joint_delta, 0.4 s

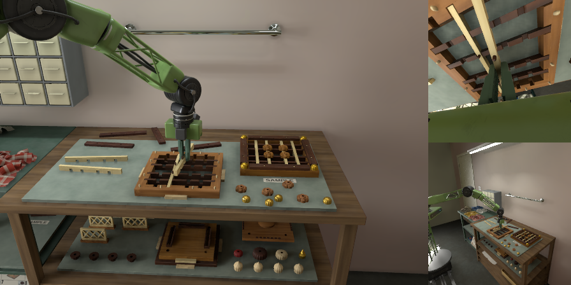R joints 10 72 57 -3 53 -38, 1090 -187 65, -5 -3 -100, 50 -86 0, 8. Torso joints 816. Base. Camera 352 -942 625, 69 59 -42, 65 -76 -1

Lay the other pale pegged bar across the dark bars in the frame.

R510520469496510436492 B500500500
